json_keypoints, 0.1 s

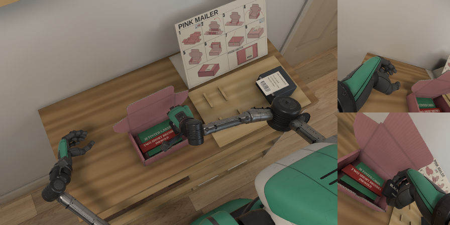R 499 99 929, 7 -17 -98, 100 6 6, 47, tips 15 16 125, 21 78 126, 5 78 125, -13 77 122, -27 75 109. L 578 418 971, 23 -83 -50, -96 -27 0, 28, tips 15 -25 124, 21 -68 125, 4 -69 125, -12 -69 122, -27 -71 109. Base. Camera 90 361 2004, 39 -21 -90, -45 -89 1
{"right": {"points": [490.6, 119.6, 1046.6, 465.9, 97.1, 926.5, 532.9, 101.3, 930.8], "thumb": [14.9, 16.0, 124.5], "index": [21.3, 78.3, 125.5], "middle": [4.5, 78.3, 125.2], "ring": [-12.9, 76.5, 121.9], "little": [-27.2, 74.6, 109.0]}, "left": {"points": [550.1, 518.2, 1030.5, 554.9, 411.7, 970.4, 601.5, 424.7, 970.6], "thumb": [15.1, -25.1, 124.0], "index": [20.8, -68.1, 125.4], "middle": [4.2, -68.8, 124.9], "ring": [-12.2, -69.2, 121.9], "little": [-27.2, -71.1, 109.4]}, "base": [0.0, 0.0, 0.000]}

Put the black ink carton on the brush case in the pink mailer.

{"right": {"points": [491.3, 176.8, 1043.8, 474.7, 155.5, 924.0, 526.9, 158.9, 927.7], "thumb": [14.8, 27.2, 123.2], "index": [21.1, 72.8, 125.0], "middle": [4.9, 73.4, 123.7], "ring": [-12.8, 75.8, 121.8], "little": [-27.3, 75.2, 109.0]}, "left": {"points": [549.7, 518.2, 1030.2, 554.8, 411.7, 970.2, 601.0, 424.6, 970.4], "thumb": [15.3, -25.0, 124.0], "index": [20.8, -68.2, 125.4], "middle": [4.0, -68.1, 124.9], "ring": [-12.2, -69.1, 122.0], "little": [-28.0, -71.4, 109.4]}, "base": [0.0, -0.1, 0.000]}
